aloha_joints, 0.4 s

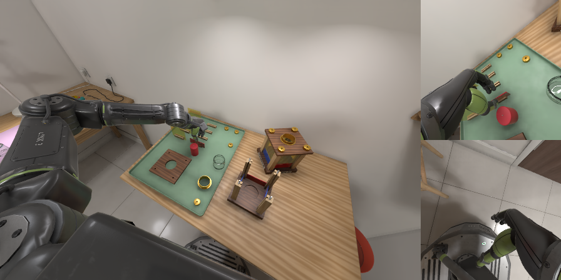R joints -35 14 -6 41 -92 8 -133, -63 -311 445, 37 52 -77, -37 -67 -64, 96, tips 15 -12 123, 21 106 124, 4 106 125, -13 107 122, -28 104 102. L joints 89 57 -105 108 53 -51 58, 516 230 930, -1 -1 -100, -99 16 1, 20, tips 15 -30 124, 24 -65 125, 7 -65 125, -10 -40 66, -22 -39 59. Torso joints 456. Base. Head 19 48. Camera 94 26 1424, 63 22 -74, 32 -95 0
[1.550, 0.991, -1.837, 1.891, 0.920, -0.885, 1.018, 0.21, 0.015, -0.030, 0.124, 0.024, -0.065, 0.125, 0.007, -0.065, 0.125, -0.010, -0.040, 0.066, -0.022, -0.039, 0.059, -0.616, 0.247, -0.097, 0.723, -1.612, 0.138, -2.313, 1.00, 0.015, -0.012, 0.123, 0.021, 0.106, 0.124, 0.004, 0.106, 0.125, -0.013, 0.107, 0.122, -0.028, 0.104, 0.102, 0.456, 0.000, 0.000, 0.000, 0.329, 0.837]

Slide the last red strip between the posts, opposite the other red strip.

[1.544, 0.992, -1.837, 1.887, 0.911, -0.882, 1.024, 0.21, 0.015, -0.030, 0.124, 0.024, -0.065, 0.125, 0.007, -0.065, 0.125, -0.010, -0.040, 0.066, -0.021, -0.039, 0.059, -0.616, 0.247, -0.097, 0.723, -1.612, 0.138, -2.313, 1.00, 0.015, -0.012, 0.123, 0.021, 0.106, 0.124, 0.004, 0.106, 0.125, -0.013, 0.107, 0.122, -0.028, 0.104, 0.102, 0.456, 0.000, 0.000, 0.000, 0.328, 0.837]
